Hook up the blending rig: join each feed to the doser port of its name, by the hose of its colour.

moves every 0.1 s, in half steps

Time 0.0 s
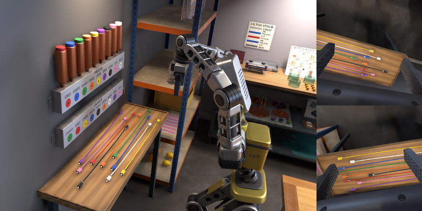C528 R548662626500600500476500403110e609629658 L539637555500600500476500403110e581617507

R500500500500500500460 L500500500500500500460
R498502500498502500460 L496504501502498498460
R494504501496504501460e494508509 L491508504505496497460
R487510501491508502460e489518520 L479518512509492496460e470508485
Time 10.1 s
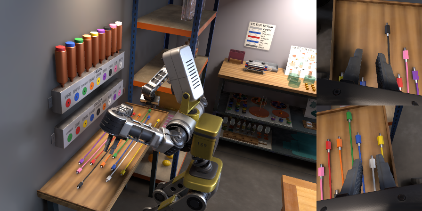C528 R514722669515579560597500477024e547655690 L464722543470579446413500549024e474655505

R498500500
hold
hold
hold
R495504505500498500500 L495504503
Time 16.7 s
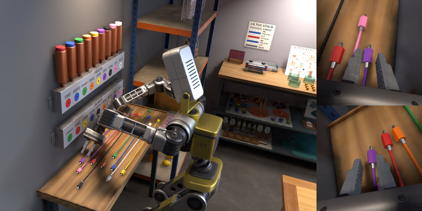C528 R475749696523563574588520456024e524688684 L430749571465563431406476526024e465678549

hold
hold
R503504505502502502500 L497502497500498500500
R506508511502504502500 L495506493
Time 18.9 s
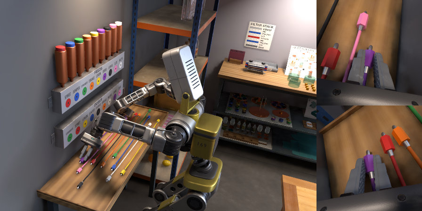C528 R478754702525563574584524452015e526691686 L427754567464563431407474524015e464681547

R516448493498498502500 L524446495500502500500e503452484
R531444490498492502500 L543440491500510502500
R541446489498486502500e541444527 L562440489502520502500
R548450486494482501500 L573436496506526499500
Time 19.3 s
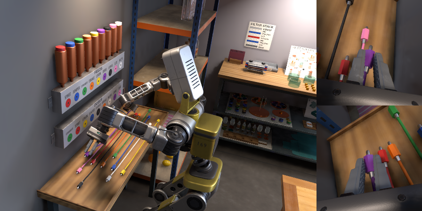C528 R484743700519564574587524457015e532682691 L436742566458563435409472532015e465669541

R547452484488478497500 L575430504509530496500
R539458480482474496500 L569426519510532492500
R529460478480472496500 L561424530511532488500
R522464476481470494500 L553424540511532486500e524448475
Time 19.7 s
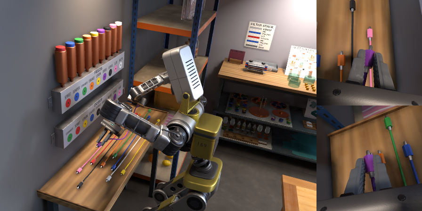C528 R492733695507572569594519472015e546675698 L451726569448570451418474550015e469657532

R518468473483468494500 L545426547511534486500e527450481
R512472472483466492500 L541430554509534486500e535442491
R506474471486466491500 L536430559509534486500e535448498
R502476472488466491500 L533432563506536489500
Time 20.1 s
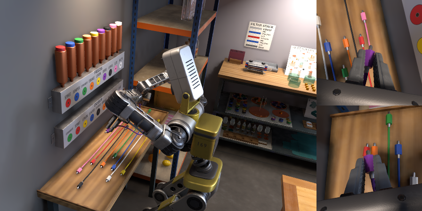C528 R495726689495580560599511494015e554672700 L460710580445578470430477568015e476645529

R498478471489464494500 L529434564506536491500
R494478472493462494500 L525436565505536495500
R491478474497462495500 L521438564505536497500
R490480473499462496500e512488501 L519442562502534500500
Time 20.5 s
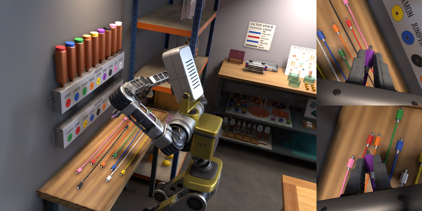C528 R494721683482583552597507522015e558671701 L466696594443582488450477584015e479641531

R487482475501462496500e510488500 L515444561503534503500
R485484476502462498500e510492500 L513446560503534507500
R482484478503462503500 L510448557502532509500
R480484477505462505500 L508452555504530509500e515486516
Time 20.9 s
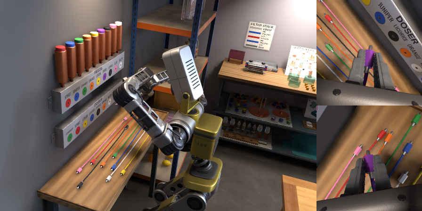C528 R491718678469583547587505549015e561669701 L469684607439579504473475593015e482638536

R480484479505464505500e511510505 L507454553506528510500e514488511
R480486481505464505500 L505458550506528511500e510492508
R479488483505462507500 L501462549505528513500
R477488483506462511500 L498462547507526514500e494504507
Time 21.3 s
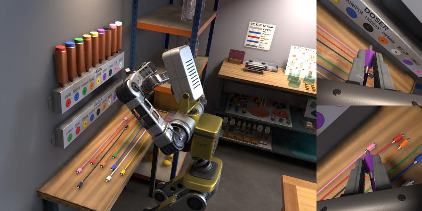C528 R486715674453579539570506571015e564671702 L470675618435574520495470595015e485636538

R475488484505464513500 L496464544510524512500
R472490486503466513500 L491468543510524512500
R470492487503466515500 L485470542508524512500
R465492490504466519500 L474472541510522512500
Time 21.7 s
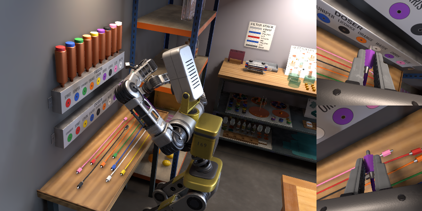C528 R481712670437572527548509587015e569674704 L468668628434566536516465592015e483637539

R461494493504468519500 L464476541510518510500
R451496501501478515500 L453484537507514508500
R444498510500488510500 L446492529503508505500
R455500511 L455498519
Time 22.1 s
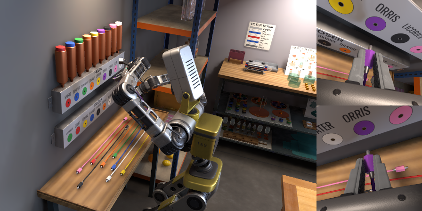C528 R470711671425564516531512594015e569677704 L459664635435560546527462588015e480641540

R474500509 L471498510
R489498504 L489500504
L498500500502500500500
L500500500
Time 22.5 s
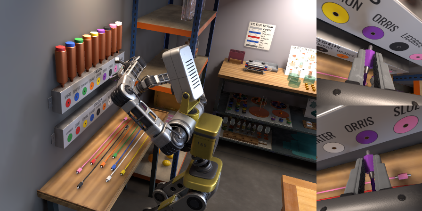C528 R467711672425564516531513594015e567677704 L455664637435560547528461588015e479642541

hold
hold
hold
hold
R495500503500498500500 L496500501
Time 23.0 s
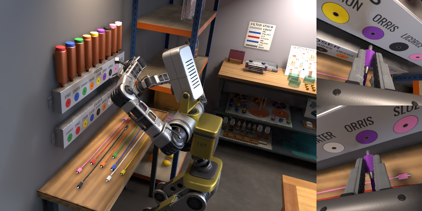C528 R467711672425564516531513594015e567677704 L455664637435559547528461588015e479642541

R489500506 L489500504
R482502506500500498500 L482500506498500498500
R478500507500500498500 L480500508498498498500
R478500507 L478500507
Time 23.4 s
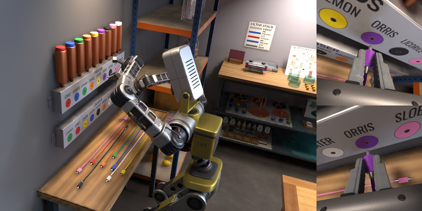C528 R463712673425565516530512595015e565676704 L452664638435560546527461588015e479643542

R480500508498500498500 L480502508
R480500506 L482502506e501502504
R483500504e489492495 L483500504e503500505
R485500505 L485498505
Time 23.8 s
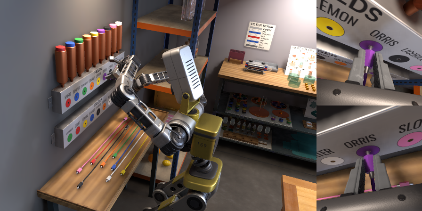C528 R459712674426566515530512595015e562675703 L448664639435561546527462588015e479644543

R485500505 L485498505
L485500505
L485500503502500500500
L487500503
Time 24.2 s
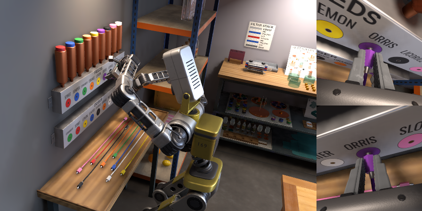C528 R459712675427566515530512594015e561675703 L447664640436562546527462589015e479645544

hold
hold
L481502504495498503500
L474502507489498506500
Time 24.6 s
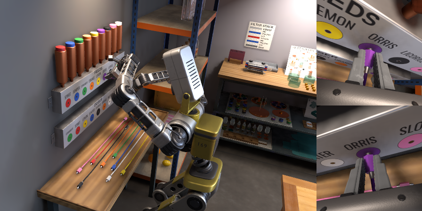C528 R458712675427566515531512594015e561675703 L447664640436563544527465590015e479645545

L470504508481498510500
L468504507475500513500
L468504507472498514500
R489498504503498503500 L472504506473498512500
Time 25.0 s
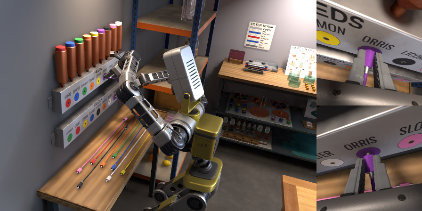C528 R458712675427566515530512595015e561675703 L446664641432566531529485595015e482643552

R482500506512498501500 L481504504481498510500
R476500509519500498500 L485504503492498507500
R471500510506502501500 L489504504
R471500512486500509500 L491504504499500504500
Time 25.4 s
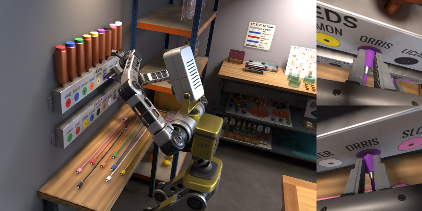C528 R458712675429568518531507595015e558673702 L446664641430566527529491595015e484643556

R470502514472500516500
R475502513472500516500
R484502507496502507500 L493502503
R491500502518502500500
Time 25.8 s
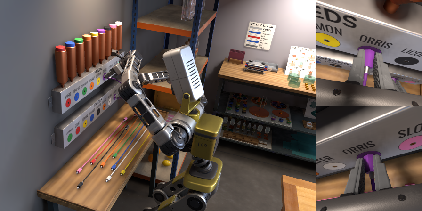C528 R457712675425566511530518594015e562676703 L446664641429565527529492595015e485643556

R496500499519502498500 L496500501
R500500498508500500500 L500500500
hold
hold
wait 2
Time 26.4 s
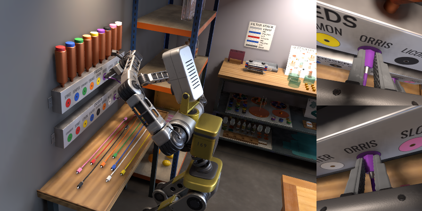C528 R457712675426565515530512594015e560675703 L446664641429565527529492595015e485643555

R502498498
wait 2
R503498497500498500510 L500500500500500500510
R503498497500500500509 L500500500500500500509
hold
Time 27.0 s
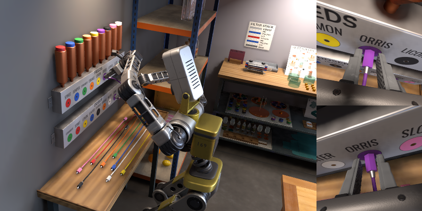C528 R457712675426565515530512595024e561675703 L446664641429565527529492595024e485642555

L500500500
R504498501 L504498499
R513492499 L511492496
R528486494 L523484491
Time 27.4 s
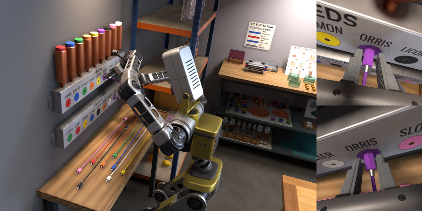C528 R459711675426565515530512594024e562675703 L447663640429565527529492595024e485642555

R545480489500502498500 L536478483500498498500e515476487
R565482484500508492500 L544474477500494498500
R585490478499516485500e529482500 L543476471502490498500
R593498475498522479500 L536484465502488498500
